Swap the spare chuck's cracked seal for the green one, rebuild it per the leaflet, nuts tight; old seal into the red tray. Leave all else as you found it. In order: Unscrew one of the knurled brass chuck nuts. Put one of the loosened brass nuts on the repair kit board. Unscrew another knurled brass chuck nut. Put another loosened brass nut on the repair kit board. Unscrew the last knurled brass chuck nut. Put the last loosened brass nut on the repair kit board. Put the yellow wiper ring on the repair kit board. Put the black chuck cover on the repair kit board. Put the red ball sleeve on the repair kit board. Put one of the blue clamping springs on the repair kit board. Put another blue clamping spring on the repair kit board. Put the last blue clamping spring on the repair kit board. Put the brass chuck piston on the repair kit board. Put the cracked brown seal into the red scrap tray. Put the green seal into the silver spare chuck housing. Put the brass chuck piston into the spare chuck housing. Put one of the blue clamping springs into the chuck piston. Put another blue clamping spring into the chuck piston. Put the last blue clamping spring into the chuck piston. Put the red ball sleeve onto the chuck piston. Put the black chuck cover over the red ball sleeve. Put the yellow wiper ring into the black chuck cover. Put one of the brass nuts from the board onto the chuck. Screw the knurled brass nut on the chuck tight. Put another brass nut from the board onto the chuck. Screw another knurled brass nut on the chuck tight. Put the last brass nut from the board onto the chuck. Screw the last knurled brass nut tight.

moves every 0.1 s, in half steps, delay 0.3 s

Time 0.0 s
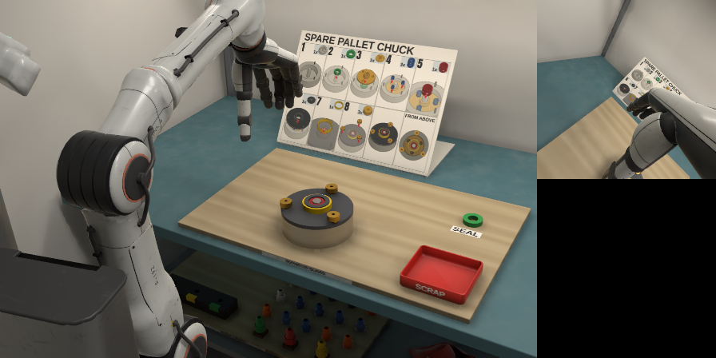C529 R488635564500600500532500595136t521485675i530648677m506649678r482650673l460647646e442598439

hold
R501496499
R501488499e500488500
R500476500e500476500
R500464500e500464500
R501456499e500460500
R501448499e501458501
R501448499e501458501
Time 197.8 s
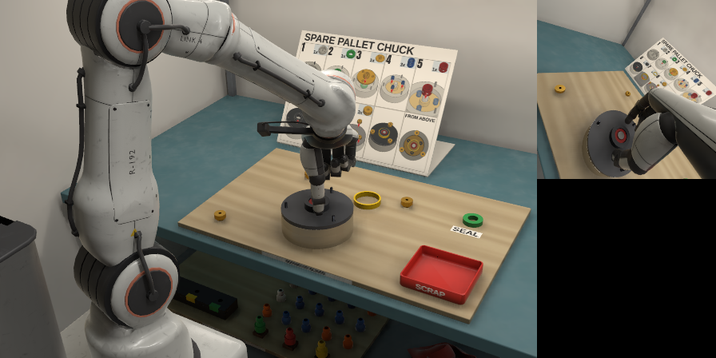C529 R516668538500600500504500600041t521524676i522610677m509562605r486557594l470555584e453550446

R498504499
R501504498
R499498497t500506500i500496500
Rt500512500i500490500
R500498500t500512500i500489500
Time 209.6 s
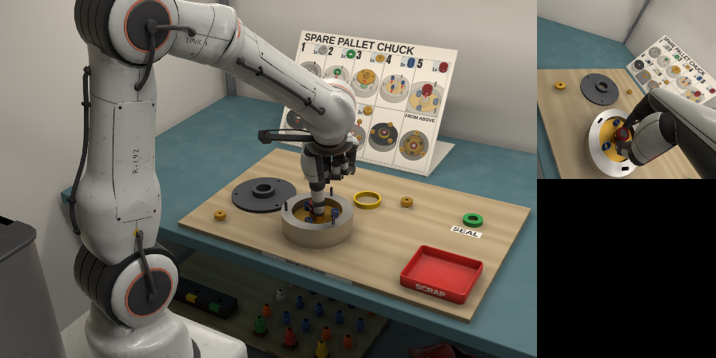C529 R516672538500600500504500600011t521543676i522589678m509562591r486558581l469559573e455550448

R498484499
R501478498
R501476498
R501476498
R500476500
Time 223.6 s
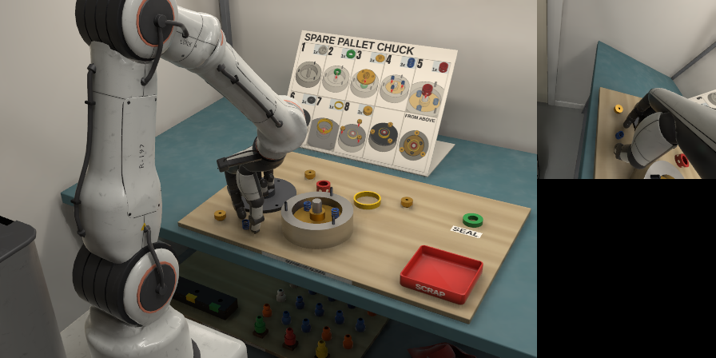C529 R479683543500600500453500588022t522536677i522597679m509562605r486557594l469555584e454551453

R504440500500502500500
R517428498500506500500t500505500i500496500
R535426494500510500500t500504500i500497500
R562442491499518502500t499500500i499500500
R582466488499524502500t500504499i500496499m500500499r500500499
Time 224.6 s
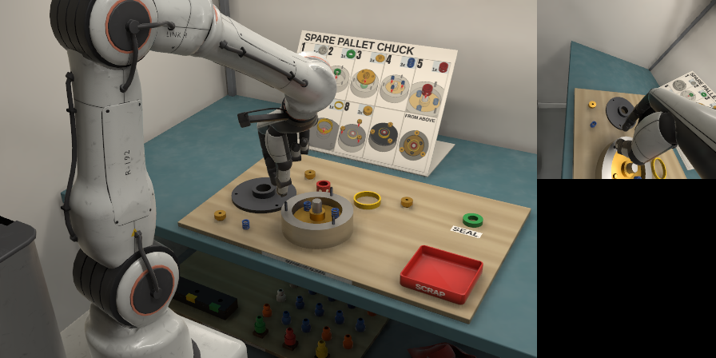C529 R499662541500600500472500596008t522545676i522588678m509562605r486557593l470555584e449549444

R555502492501518498500t499495502i499505502m500500503r500500503
R552504492501516498500r500500501l500500501
R548510492499514497500
R536526493499512497500
R521536495
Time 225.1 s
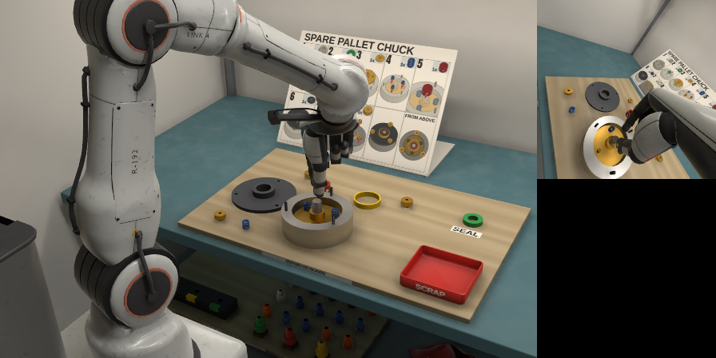C529 R517662539499600500492500600006t521546676i522586678m509562605r486557594l470555584e455550447

R508536498
R503526499501502498500
R499512497
hold
hold
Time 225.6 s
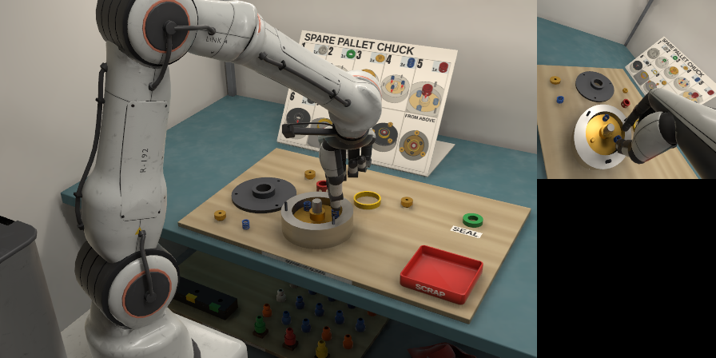C529 R524670538499600500498500600009t521545677i522588678m509562606r486557594l470555585e461552451

R500498500
R500500500
R500504500
R498506499
R498508499
R498510499
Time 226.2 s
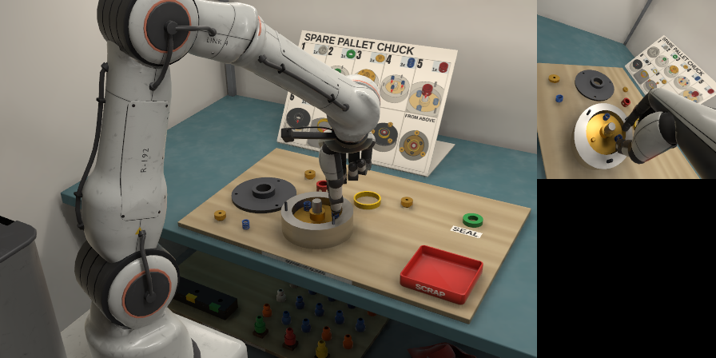C529 R524671538500600500499500600009t521545677i522588678m509562606r486557594l470555585e461552451

R499510497
R499508497
R501508498
R500510500t500499500
R501510498
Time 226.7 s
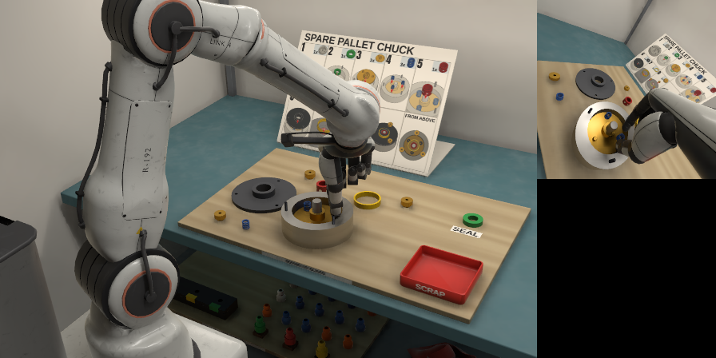C529 R524674538500600500499500600008t521545677i522588678m509562606r486557594l470555585e462552452

R499510497t499498500
hold
hold
Rt499497500
Rt499504500i501494500
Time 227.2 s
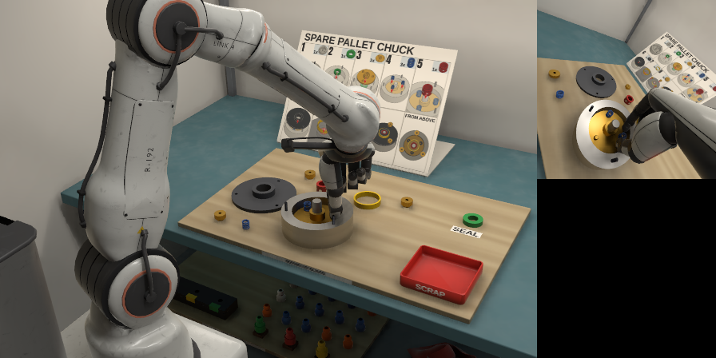C529 R524676538500600500499500600007t522547677i522588678m509562606r486557594l470555585e463553453

hold
Ri500494500
Rt499500500i500498499
Rt500504499i500495498m500500498r500500498l500500498
Rt500506498i501493497m500499495r500500496l501500496
Rt501507498i501494498r500500496l501501496
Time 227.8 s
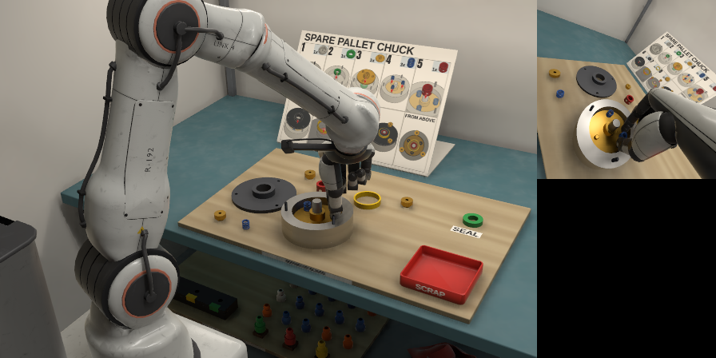C529 R524676538500600500499500600002t521549677i523583679m509562606r486557594l470555585e463553453

Ri501494498m500500495r500500496l501501496
Rm500500495r500500496l501501496
Rr500500496
Rm500500496r500501496l500501497
R500494500m500500496r500501496l500501497
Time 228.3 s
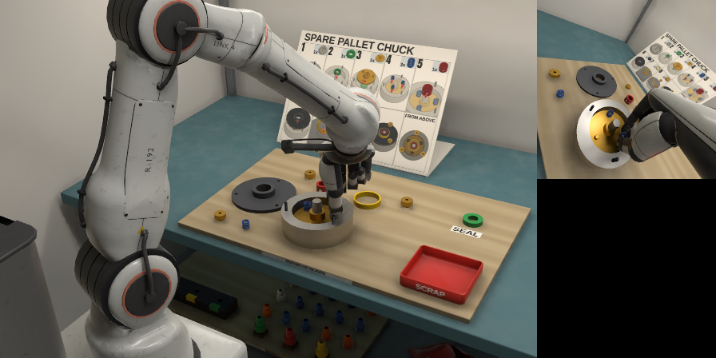C529 R524676538500600500499500600001t521549676i523582678m509561601r486557589l470556580e463553453

R501488498
R499480497m500500496r499501497l500501497
R499478497
R500476500m500501497r499502498
R500476500
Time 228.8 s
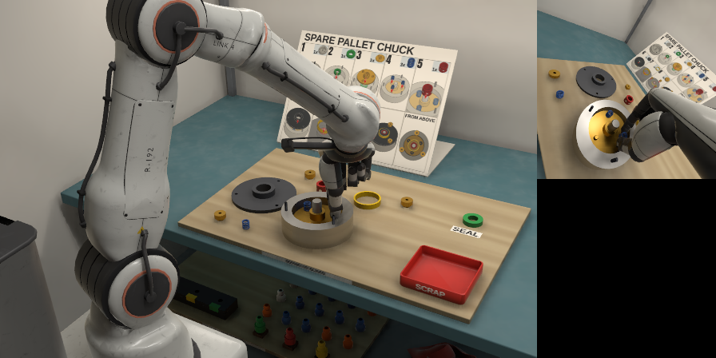C529 R524675538500600500499500600001t522549676i523582678m509562594r486558583l470557575e463552452

R498474499
R498476499
R498476499
R501476498
R503476506498502499500
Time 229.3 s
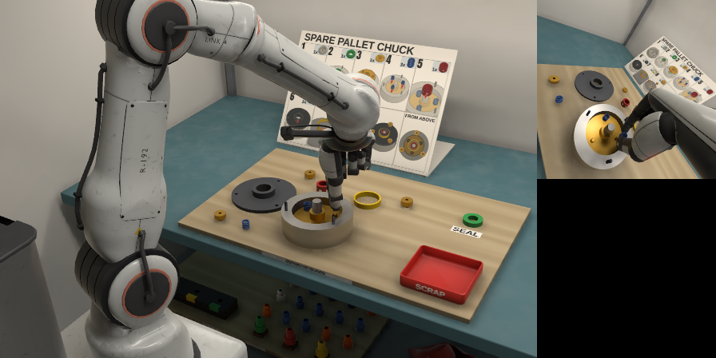C529 R524669538500600500499500600002t522549676i523582678m509563591r486560581l469558573e460552450

R507478524500508500500
R510482540500512500500
R512490545500514500500
R513494551500518500500
R516496554500520500500
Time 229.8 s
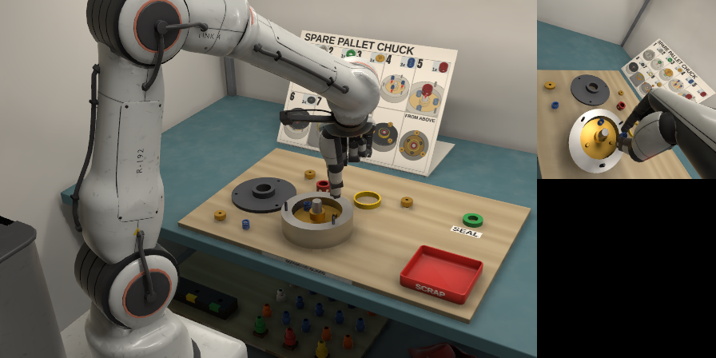C529 R525663540500600500502500600002t522549676i523582678m509563590r486560581l469558573e458551449

R519498565501522498500
R523498579502526496500
R524498589502530496500
R526500594504532497500
R524516589504530497500
